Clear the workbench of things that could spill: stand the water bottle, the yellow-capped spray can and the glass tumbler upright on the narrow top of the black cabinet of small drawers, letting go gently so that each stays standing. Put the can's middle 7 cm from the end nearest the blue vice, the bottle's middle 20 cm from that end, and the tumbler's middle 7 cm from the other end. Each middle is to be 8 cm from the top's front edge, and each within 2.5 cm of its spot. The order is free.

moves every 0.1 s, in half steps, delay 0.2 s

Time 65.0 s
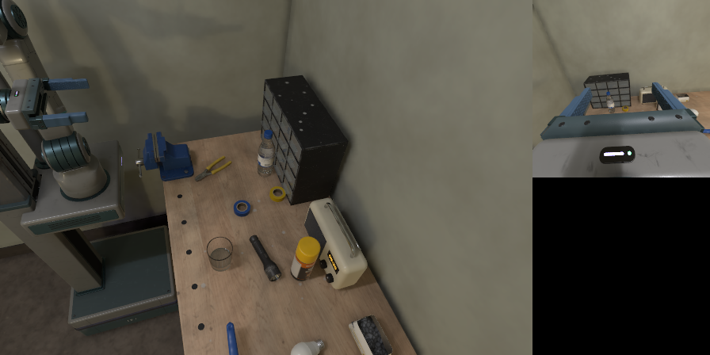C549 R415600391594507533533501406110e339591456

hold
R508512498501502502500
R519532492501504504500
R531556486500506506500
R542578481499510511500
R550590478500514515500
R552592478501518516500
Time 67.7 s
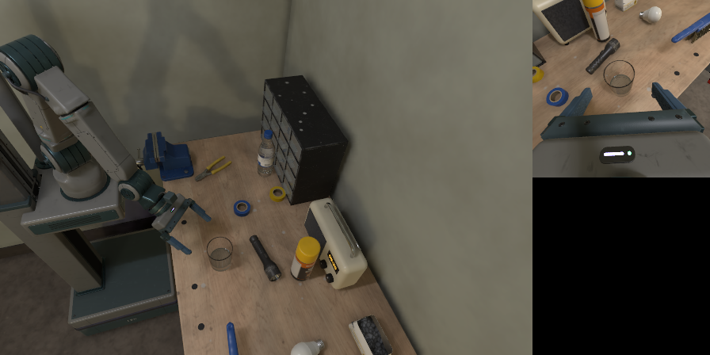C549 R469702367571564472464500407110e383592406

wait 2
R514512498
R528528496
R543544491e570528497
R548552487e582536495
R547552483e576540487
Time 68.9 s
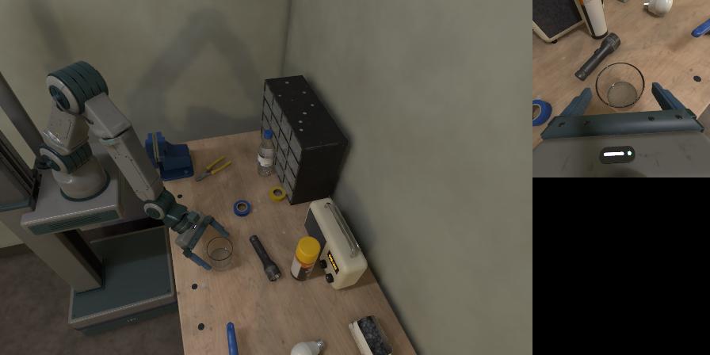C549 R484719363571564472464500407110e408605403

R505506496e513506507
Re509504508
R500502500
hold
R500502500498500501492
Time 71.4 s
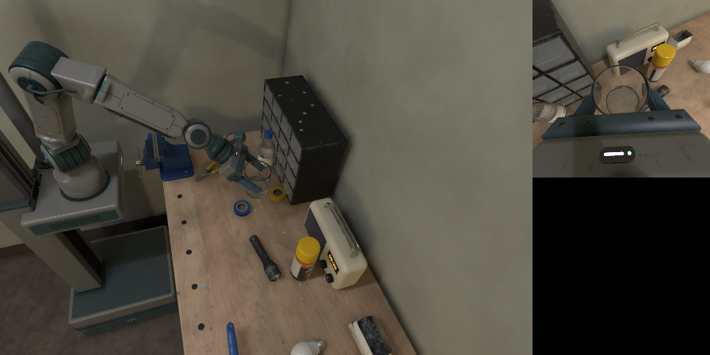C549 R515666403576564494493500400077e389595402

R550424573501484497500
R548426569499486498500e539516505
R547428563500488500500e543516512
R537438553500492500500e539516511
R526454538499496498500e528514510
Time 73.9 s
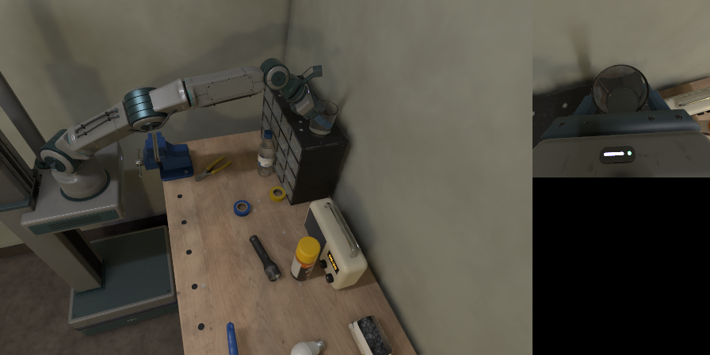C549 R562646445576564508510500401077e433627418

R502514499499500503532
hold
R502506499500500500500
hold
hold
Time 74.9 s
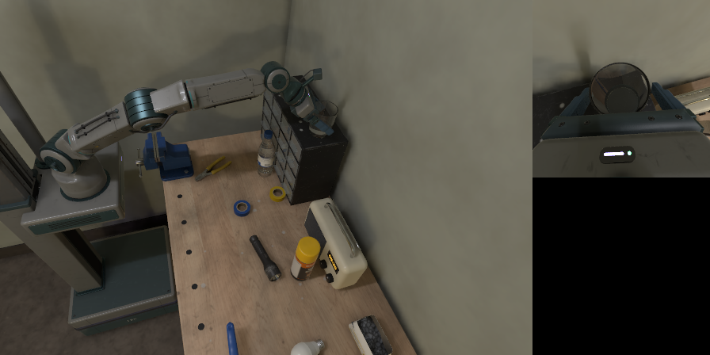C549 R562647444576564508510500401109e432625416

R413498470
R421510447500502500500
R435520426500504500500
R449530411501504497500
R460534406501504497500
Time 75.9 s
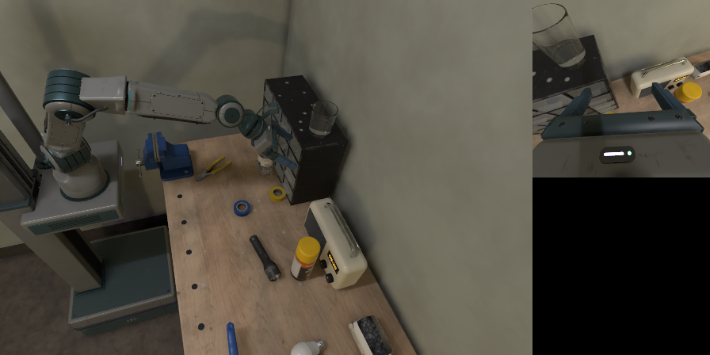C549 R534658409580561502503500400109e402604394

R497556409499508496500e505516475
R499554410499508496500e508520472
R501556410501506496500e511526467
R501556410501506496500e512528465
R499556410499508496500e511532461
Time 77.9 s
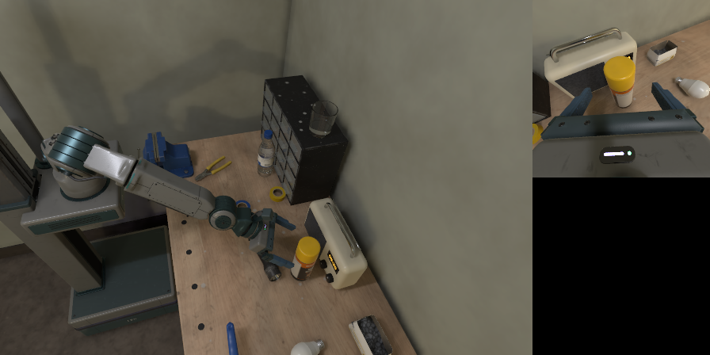C549 R540696357583555492490500400109e413628373

R537538497
R529530497
R520520496
R512512498500500500460
R506506500500500500460
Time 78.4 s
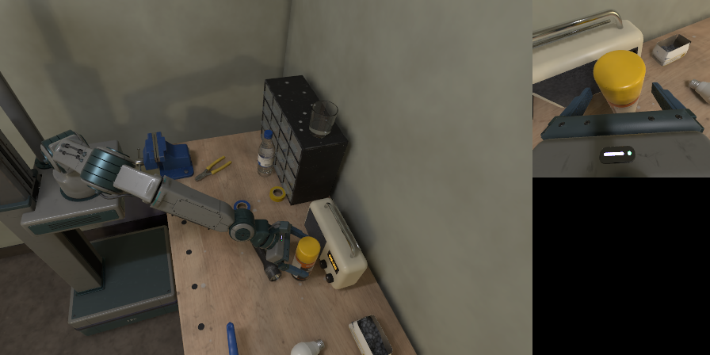C549 R550707357583555492490500400109e421640372

R502502499499500498460
R500500500500500500482
hold
hold
hold
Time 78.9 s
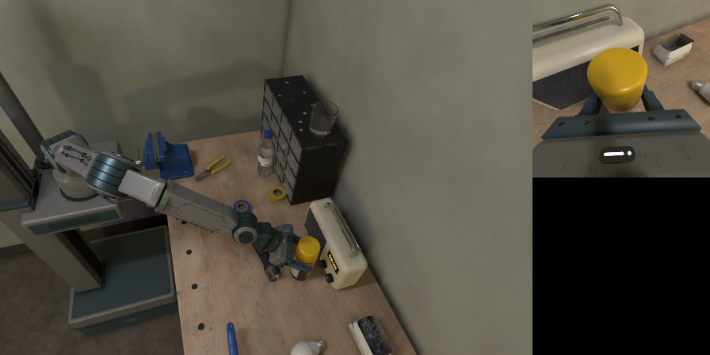C549 R551709356583555492490500400065e422642372

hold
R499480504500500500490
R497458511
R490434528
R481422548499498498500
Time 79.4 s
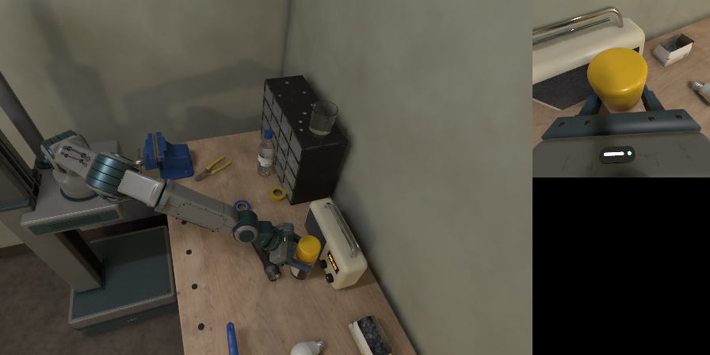C549 R551705357583555492490500400065e421639372

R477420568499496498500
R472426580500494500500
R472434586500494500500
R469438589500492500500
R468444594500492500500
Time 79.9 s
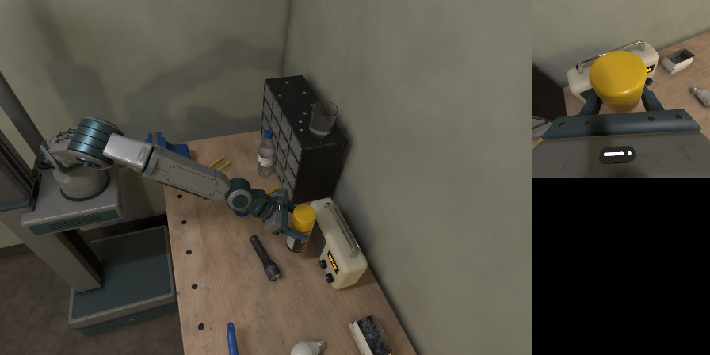C549 R544685375584554495494500400055e414620384

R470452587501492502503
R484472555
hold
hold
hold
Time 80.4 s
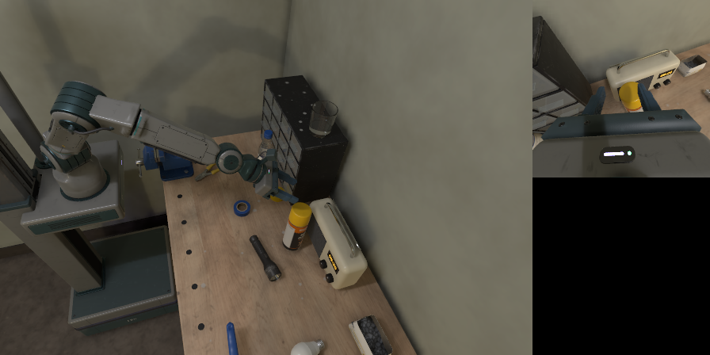C549 R538675393584554499499500400058e408609392

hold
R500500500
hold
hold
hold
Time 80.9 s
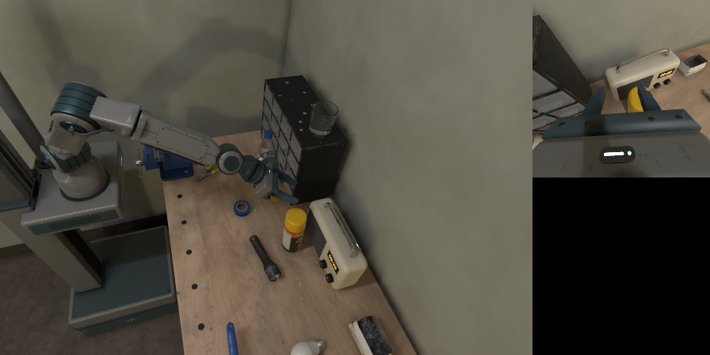C549 R538675392584555499499500400058e408609392

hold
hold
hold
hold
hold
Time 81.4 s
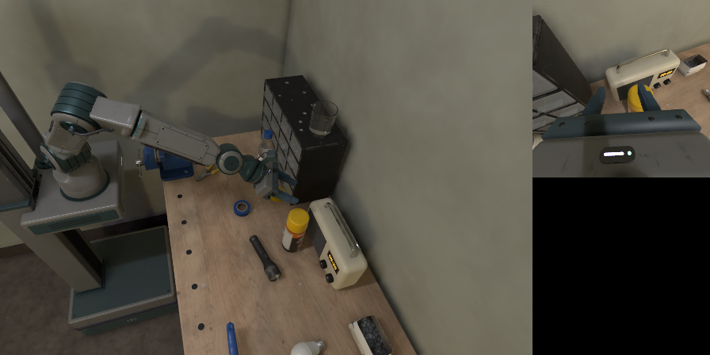C549 R538675392584555499499500400058e408609392

hold
hold
R490502488500500500540
R480508477500500500540
R477522465500502500540
R482540464500502500513
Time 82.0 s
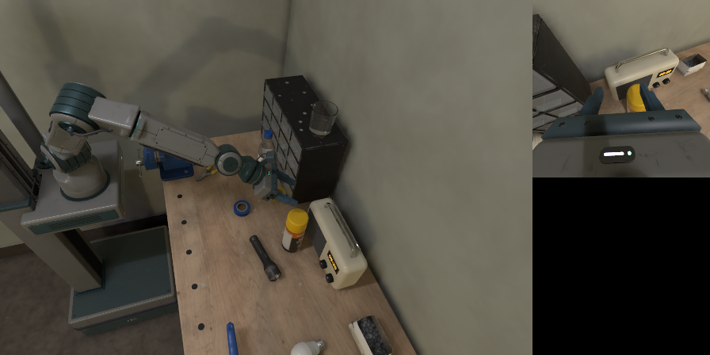C549 R536676390584555499499500400097e406609391

R495556470500502500500
R505566475500502500500
R514566485500502500500
R520564490
R525566494500502500500
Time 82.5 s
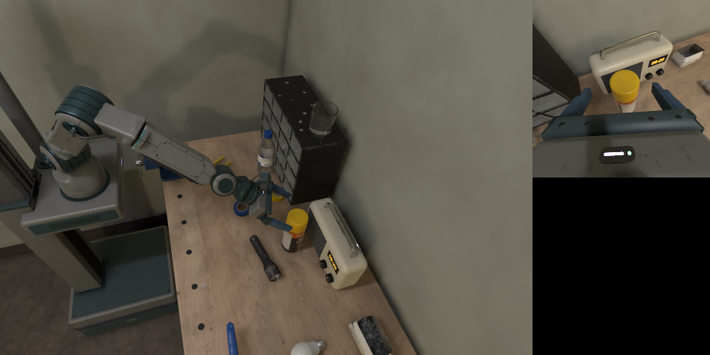C549 R536691382584555498497500400110e412613393

R528562496
R529552497
R524540497
R516528499
R510516499498500501460
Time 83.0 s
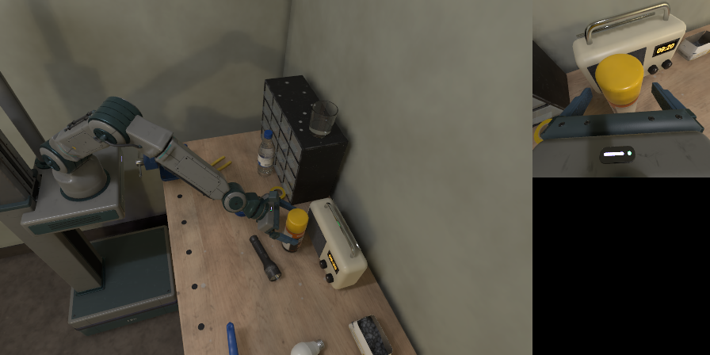C549 R543706381584555497496500400110e424622396

R506508500500500500460
R504502501500500500460
R502500499500500500478
hold
hold
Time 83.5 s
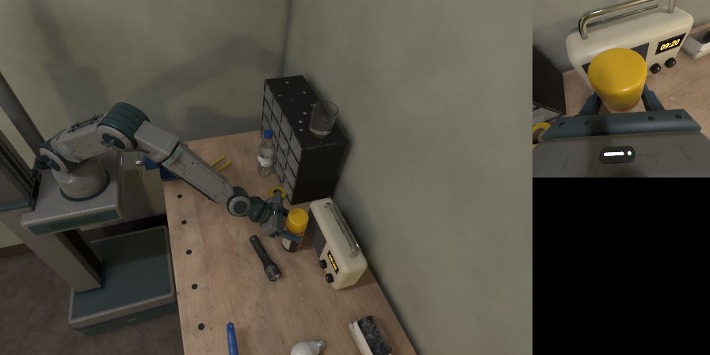C549 R545708381584555497496500400066e426625396

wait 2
R500488500
R498476501
R495458504
R492450507
R492452507
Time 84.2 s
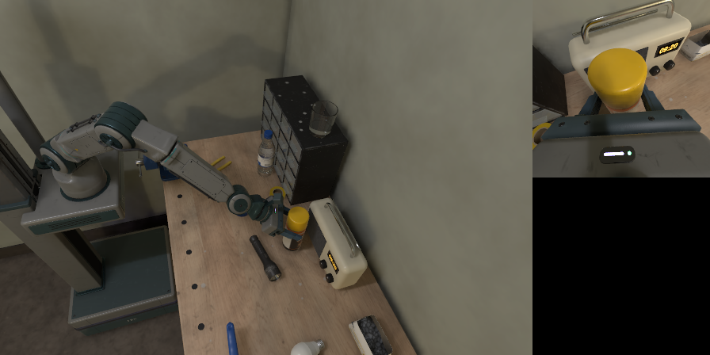C549 R544704381584555497496500400065e424622395

R490464507
R493480504
hold
R501498502
hold
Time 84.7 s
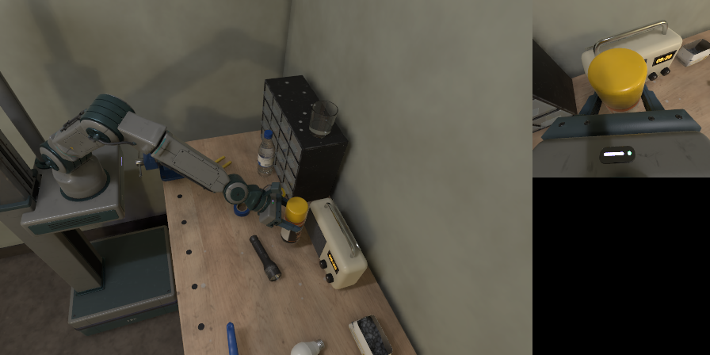C549 R543696383584555497496500400065e419618394

hold
hold
R492484507
R484466517
R478446536499498498500
R473438554499496498500
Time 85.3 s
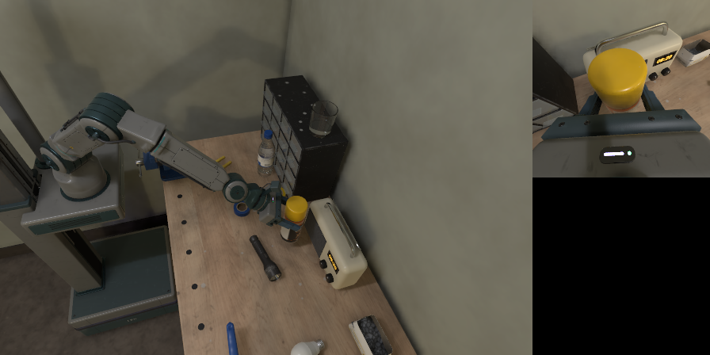C549 R541693384584555497496500400065e417615396

R471432568500494500500
R469430577500494500500
R470432578500492500500
R472436586500492500500
R472438584500492500500
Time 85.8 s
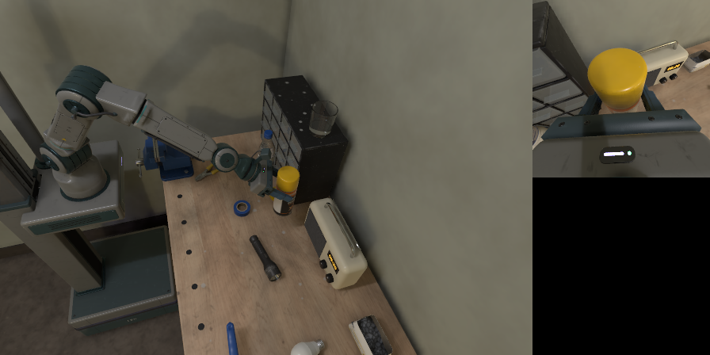C549 R533676403584554502502500400065e406603403

R472436586500490500500
R474436584500490500500e461476516
R474438584502490499500e465478521
R473438590502490499500e467480516
R474436585499490498500
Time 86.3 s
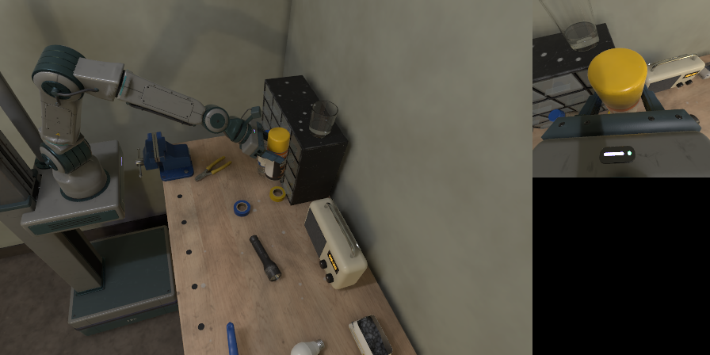C549 R525659426583555509510500401065e395596409

R475434581499490498500
R474434584500490500500
R474434585500492500500
R477436587500492500500
R480440590502490499500
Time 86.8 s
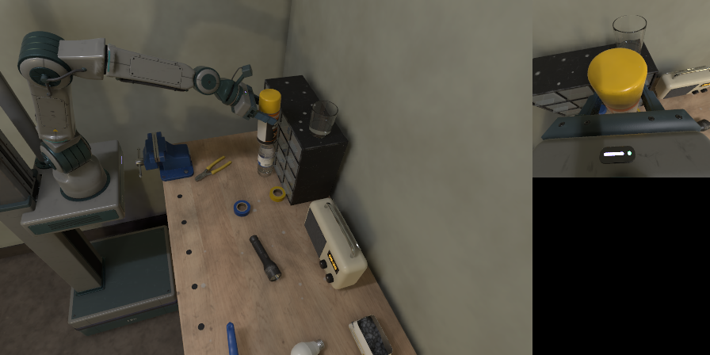C549 R517642449582555516519500402065e387592413

R485448593502490499500
R493460599500492500500
R498472603499492498500
R502478600499494498500
R501478590500496500500
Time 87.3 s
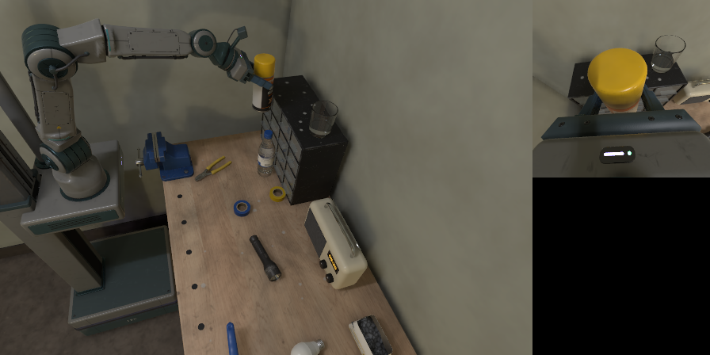C549 R513630476581555523527500404065e389592420

R497476570500496500500
R493478546
R494484521
hold
hold
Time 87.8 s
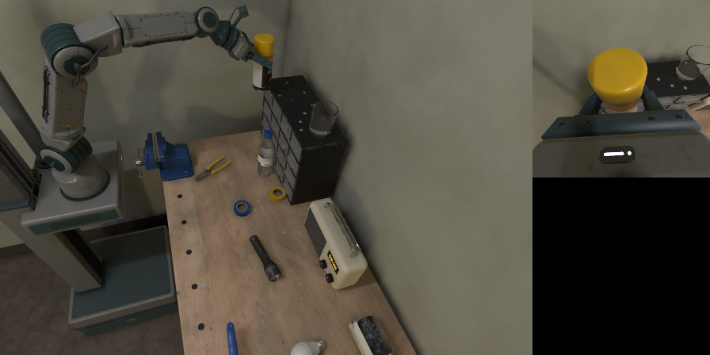C549 R512624492580555525530500404065e394593426

hold
hold
hold
R518496509
R540496521
R563498535
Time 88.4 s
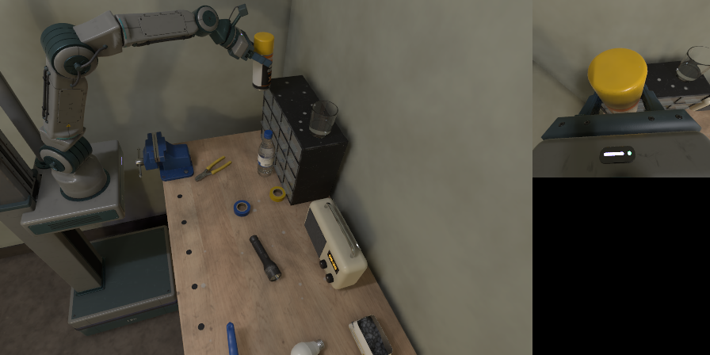C549 R513624492580555524529500404065e396594426

R573500540
R574502542
R571506541
R563516533
R549524524
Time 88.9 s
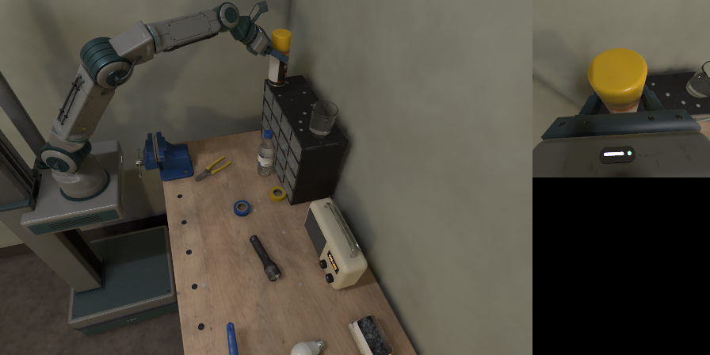C549 R530624502580555525530500404065e417608435

R532528515
R519528509
R509522503
R504514501
R502508499
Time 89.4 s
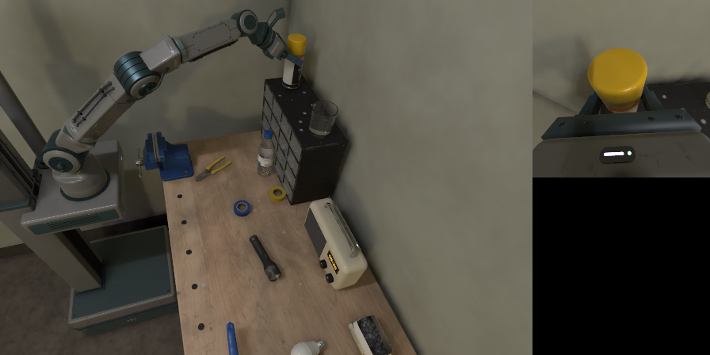C549 R541631507580555525530500404065e425616441

R500506500
R500508500
R503512501500500500532
hold
R503510501
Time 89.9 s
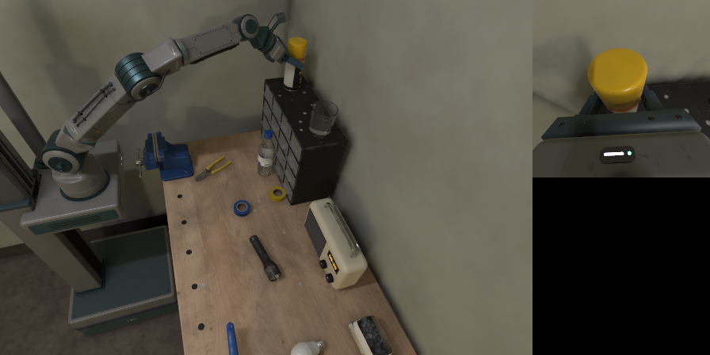C549 R541633508580554525529500404065e425616441

hold
hold
hold
hold
hold
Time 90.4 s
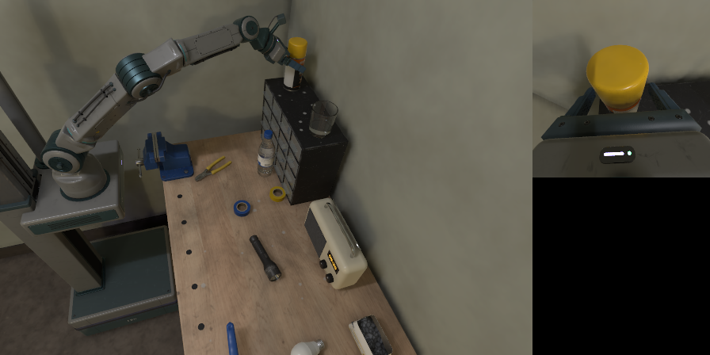C549 R542635508580554525530500404097e425617441

hold
R479496494
R454494485
R429494474
R419506462500500500513
R426532452499500503500
R438554442499498504500
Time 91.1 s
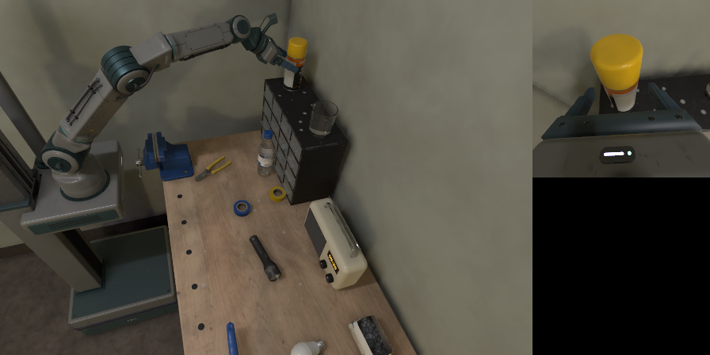C549 R531634504581554525529500404097e413604433

R452570439499498504500
R460574437499500504500
R465578440497500505500
R470580438497498505500
R475582439500498506500
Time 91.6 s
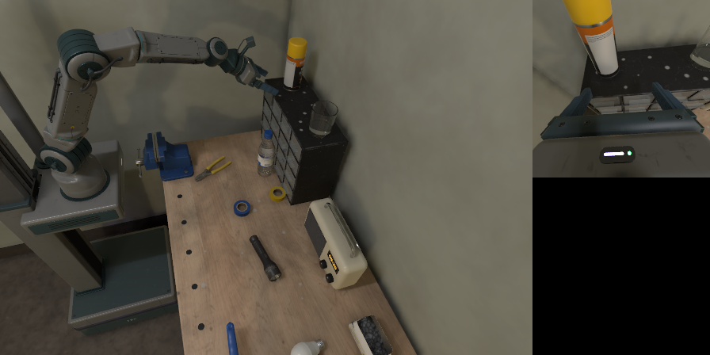C549 R516650487579556525530500405110e398595426

R476576443500500506500
R481558458
R488536474499500503500
R492528481
R494528481e500502508
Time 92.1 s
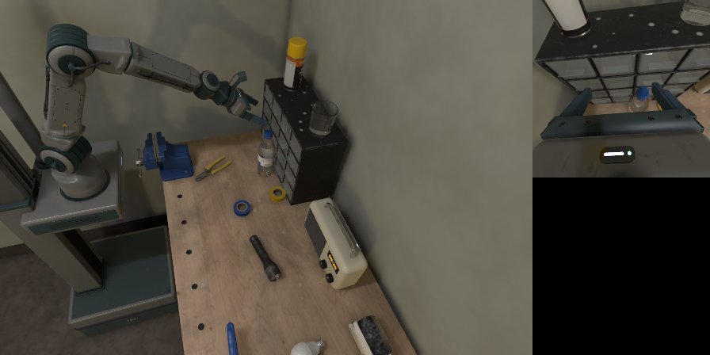C549 R510669473577559525531500405110e394593427

R493528483498500501500e505504490
R492526480499500503500e511506469
R489538470e517510447
R483554457501500502500e524518421
R480554456e523522420
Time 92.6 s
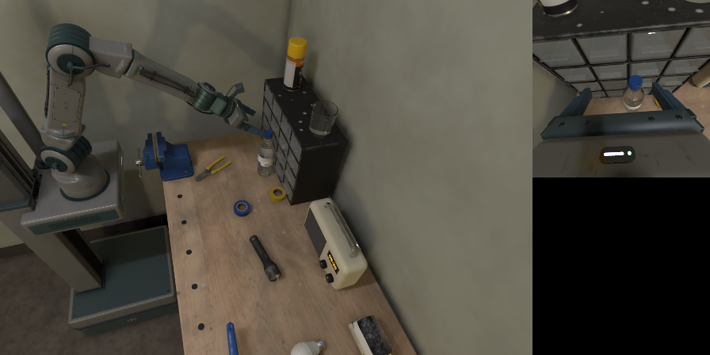C549 R509676468576561524531500405110e397595422

R482540464e513520435
R486526481498498501500e508514460
R494512494e504506484
hold
hold
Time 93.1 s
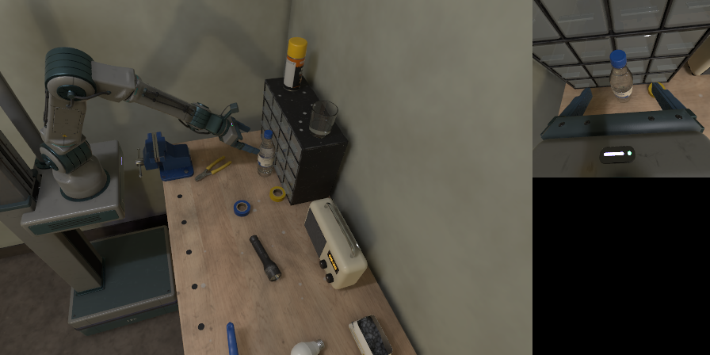C549 R504687459575561525531500405110e400599408

hold
R512514505
R526530509
R540546513
R547552517
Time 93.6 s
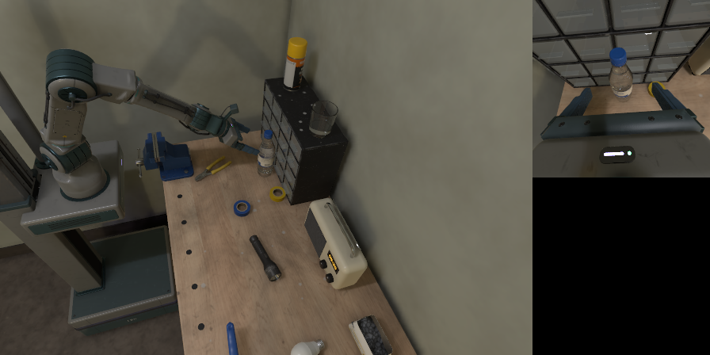C549 R505688459575561525532499405110e402600407

R547554517
R544550514
R535540510
R528530508
R519520507
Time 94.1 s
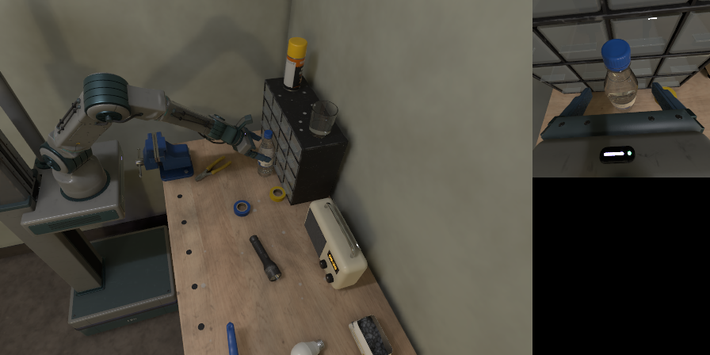C549 R518703464575562525532500405110e420614406

R509512503500500500460
R504506501500500500460
R503502501500500500460
R502502499500500500478
R500500500
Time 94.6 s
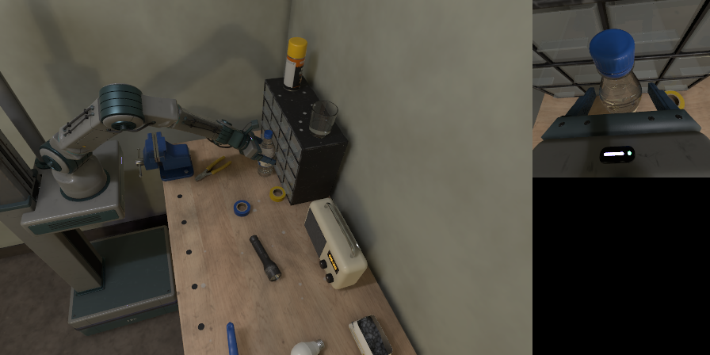C549 R522707465575562525531500405070e424618406

hold
hold
hold
R500498500500500500495
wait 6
R495482497
R491466497
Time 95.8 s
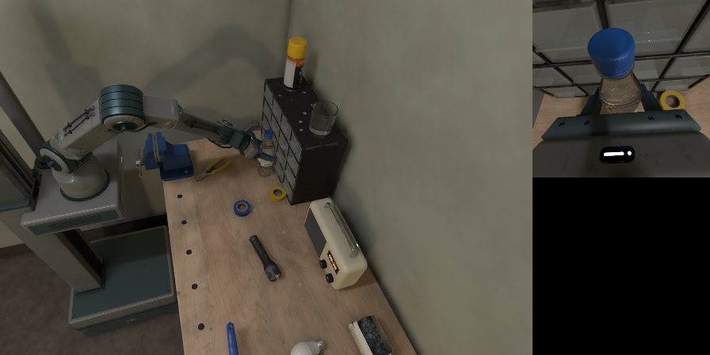C549 R522707465575562525531500405062e424618406

R484442496
R480424496
R478408496
R480404496500502500500
R487422498
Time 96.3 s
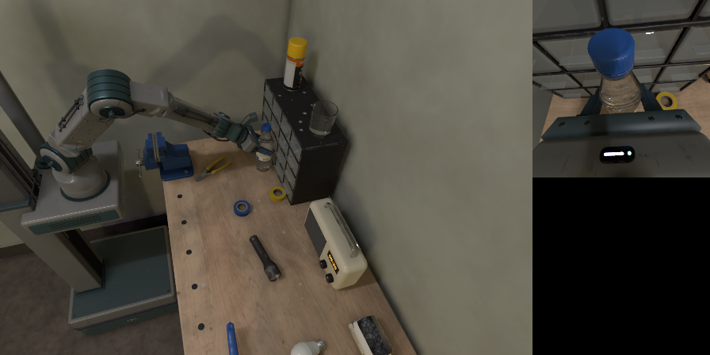C549 R519694464575562525532500405062e412605413

R494450500
R497466499e470482564
R499464498e471484568
R496458501e472486557
R495464497499502498500e475490541
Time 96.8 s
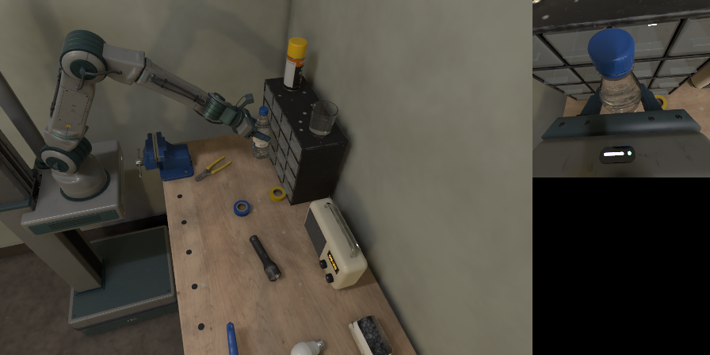C549 R516679464575562525531501405062e399596433

R496452495
R496424499
R496400501497502499500
R500392500
R507390502500504500500
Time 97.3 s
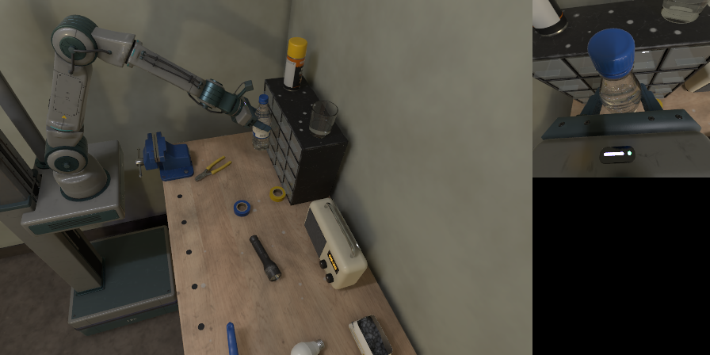C549 R515664464575562524531500405062e390593443

R511392503
R514394506
R519402507501502497500
R523414507
R521436508
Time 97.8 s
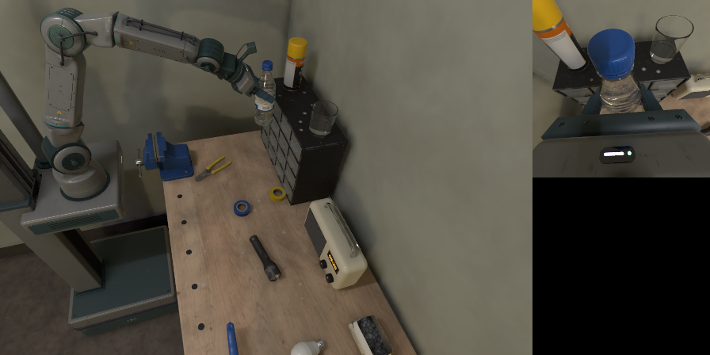C549 R517635465575562522529500404062e386592448

R516458505
R507480502
hold
R497498499
hold
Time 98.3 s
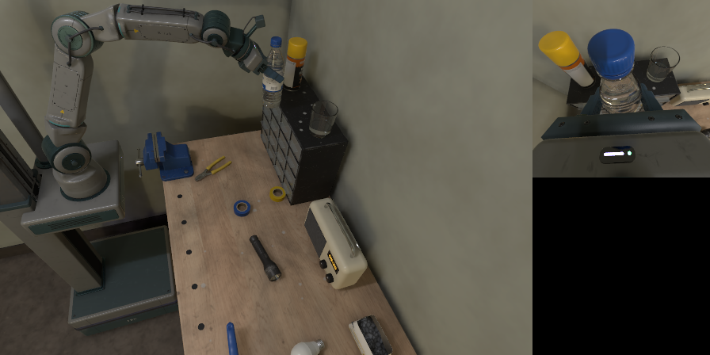C549 R522623467576562522528500404062e390594449

hold
R519496507
R542494514
R565496522
R577496524
R579500526
R577506524
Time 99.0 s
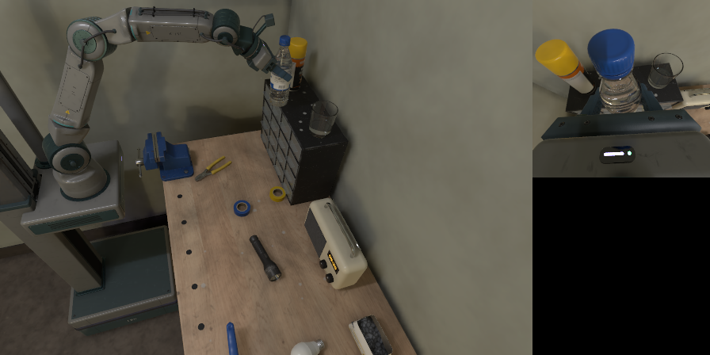C549 R532623470575562522528500404062e404603454

R563514520499500498500
R549520516
R533522511
R519524507
R507518502
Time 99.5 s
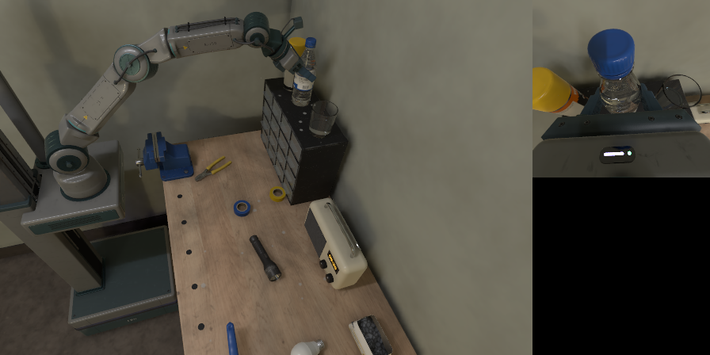C549 R550627476575562522528500404062e423618455

R501510502
R500506500
R500504500
R500504500
R500506500500500500532
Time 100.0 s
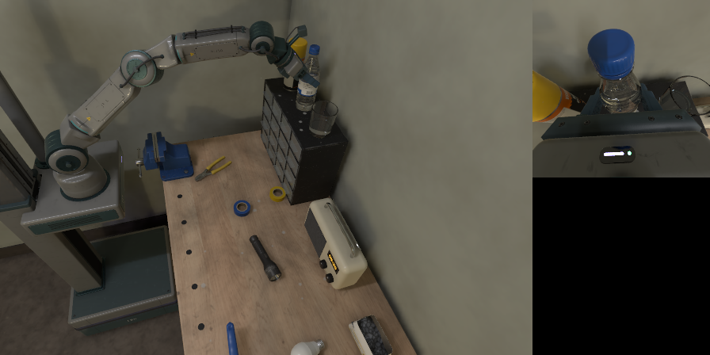C549 R552632477576562522528500404062e423619455

hold
hold
R500500500
hold
hold
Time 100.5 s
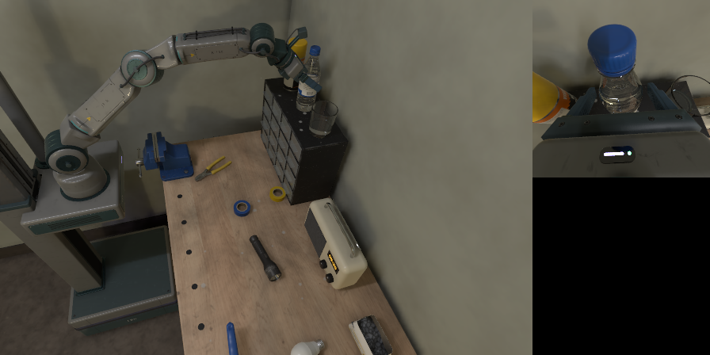C549 R552633477576562522528500404094e423619455

hold
hold
hold
hold
hold
